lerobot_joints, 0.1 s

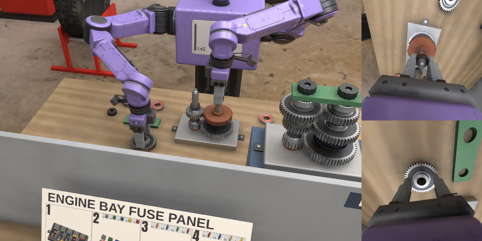R joints 106 39 73 86 -47 -101 -13, 564 -194 830, 0 0 -100, -100 3 0, 56. L joints 134 19 62 90 -18 -99 -3, 478 43 967, 0 0 -100, 100 -2 0, 31. Torso joints 597. Base. Camera 1388 95 1662, -74 -14 -66, -18 98 -1
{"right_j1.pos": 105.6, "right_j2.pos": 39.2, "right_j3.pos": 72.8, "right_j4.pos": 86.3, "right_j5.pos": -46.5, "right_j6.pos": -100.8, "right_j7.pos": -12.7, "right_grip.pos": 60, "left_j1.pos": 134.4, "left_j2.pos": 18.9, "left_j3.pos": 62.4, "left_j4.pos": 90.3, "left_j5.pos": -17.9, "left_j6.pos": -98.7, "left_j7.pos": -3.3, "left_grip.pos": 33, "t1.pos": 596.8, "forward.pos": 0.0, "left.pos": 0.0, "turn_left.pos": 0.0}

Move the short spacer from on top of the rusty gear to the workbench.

{"right_j1.pos": 107.6, "right_j2.pos": 39.7, "right_j3.pos": 72.9, "right_j4.pos": 87.0, "right_j5.pos": -44.5, "right_j6.pos": -102.7, "right_j7.pos": -11.7, "right_grip.pos": 60, "left_j1.pos": 138.3, "left_j2.pos": 19.0, "left_j3.pos": 63.6, "left_j4.pos": 85.7, "left_j5.pos": -10.6, "left_j6.pos": -107.3, "left_j7.pos": -2.1, "left_grip.pos": 22, "t1.pos": 597.2, "forward.pos": 0.0, "left.pos": 0.0, "turn_left.pos": 0.0}
